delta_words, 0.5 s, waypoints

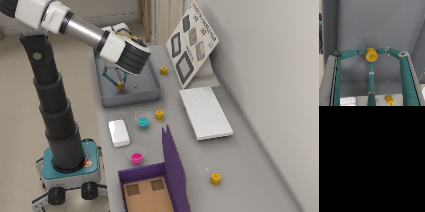R -183 1006 1257, 14 98 16, 99 -12 -11, 29, tips 0 -23 199, 17 9 199, -18 9 199. Base. Camera 1044, 0 67 74, 100 0 0

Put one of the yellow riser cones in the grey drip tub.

R left 1 down 9 away 1 tipaway 0 close 15t500513497i489491496m513489495 B500500500
